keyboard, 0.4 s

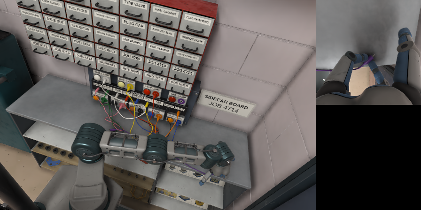R 448 925 492, 29 94 19, 54 0 -84, 9, tips 0 -14 158, 107 0 151, 0 14 157, -107 0 151. Base. Camera 1644, 10 70 71, 99 -14 0

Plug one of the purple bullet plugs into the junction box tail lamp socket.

> a2 f1 s1 i9 l14 x9 index 2 0 -2 middle 0 1 0 ring -1 0 -1
